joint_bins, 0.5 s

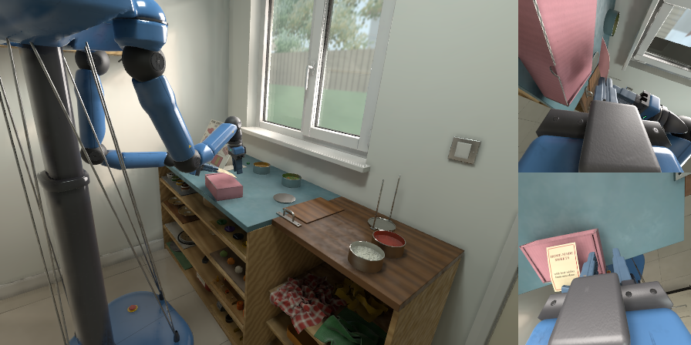R joints -16 20 94 -5 -107 35, 555 -98 979, 13 -5 -99, -35 -94 0, 30. L joints -13 -12 98 66 -25 24, 519 28 954, 78 -57 -25, 24 -9 97, 0. Torso joints 772. Base. Camera -300 -1031 1416, 69 64 -33, 69 -72 5

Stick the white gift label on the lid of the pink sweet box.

121 138 106 127 139 136 81 128 131 98 207 135 42 1 128 128 128 128
